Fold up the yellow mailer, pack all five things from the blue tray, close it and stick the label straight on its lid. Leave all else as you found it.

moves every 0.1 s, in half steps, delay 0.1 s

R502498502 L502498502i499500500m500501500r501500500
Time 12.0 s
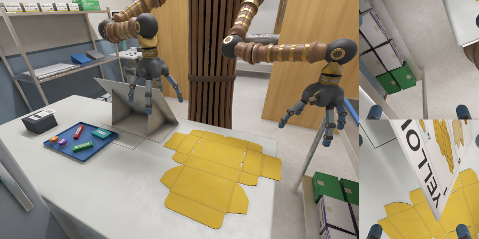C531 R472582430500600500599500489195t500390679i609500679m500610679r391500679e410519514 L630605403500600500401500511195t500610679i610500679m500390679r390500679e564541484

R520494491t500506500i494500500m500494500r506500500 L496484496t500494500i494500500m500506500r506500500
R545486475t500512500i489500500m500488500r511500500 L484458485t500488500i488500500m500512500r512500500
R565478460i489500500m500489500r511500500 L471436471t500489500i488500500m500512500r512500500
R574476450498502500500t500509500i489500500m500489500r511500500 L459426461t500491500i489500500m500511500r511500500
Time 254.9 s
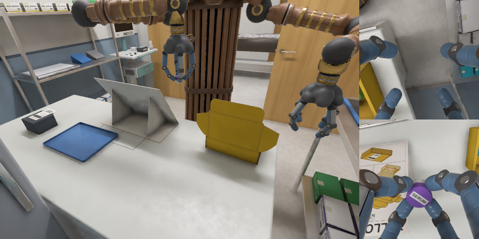C531 R499566452499600500515500401031t500474678i526500678m500525678r475500678e401501476 L626604400500600500600500510089t500554679i555500679m500446679r445500679e700526474

R605572457500496496500
R601574455500496496500e594548429
R599574453498496498500e598540435
R601572453498496498500e598544443
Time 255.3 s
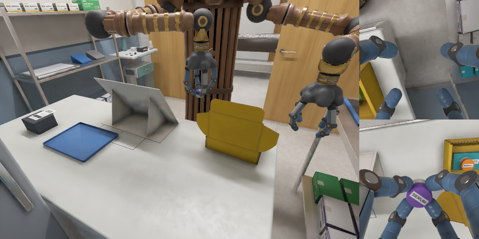C531 R524582441499600501518501402031t500474678i526500678m500525678r475500678e422510457 L626604400500600500600500510089t500554679i555500679m500446679r445500679e700525474

R601574455498496498500e599548451
R601572453498496498500e597546459
R597572453496496498500e599542465
R591568457e593540473
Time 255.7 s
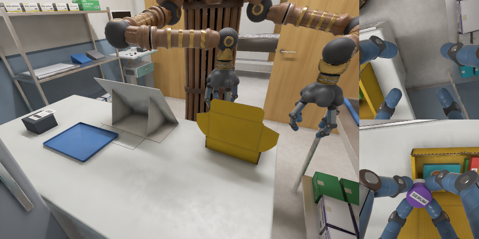C531 R546598431499600501521501402031t500474678i526500678m500525678r475500678e444519446 L626604400500600500600500510089t500554679i555500679m500446679r445500679e700525474

R573554466498498496500e576536484
R551538476498498496500e554524490
R526520487e530512495
Re510508500
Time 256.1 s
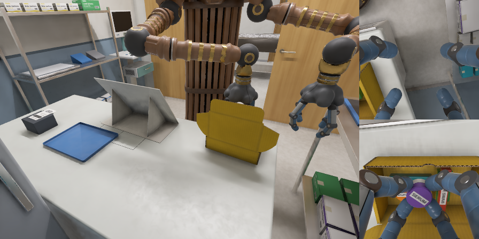C531 R563610423499600501523501403031t500474678i526500678m500525678r475500678e461525441 L626604400500600500600500510089t500554679i555500679m500446679r445500679e700525474

R498500502
hold
hold
hold
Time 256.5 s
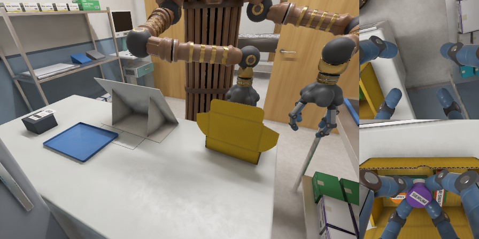C531 R563611422500600500523500403031t500474678i526500678m500525678r475500678e462526441 L626604400500600500600500510089t500554679i555500679m500446679r445500679e700525474

R485518478
R473538459
R471552459
R479556471e500524506
